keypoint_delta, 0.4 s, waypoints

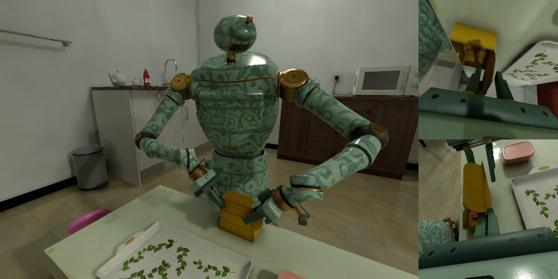R 42 391 581, 62 70 -35, -49 0 -87, 2. L 127 399 527, -60 71 37, -53 0 -85, 30. Base. Camera 495, 0 26 97, 100 1 0

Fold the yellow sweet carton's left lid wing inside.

R500501500498499495502499503 L525471485501500500501500500 B500500500
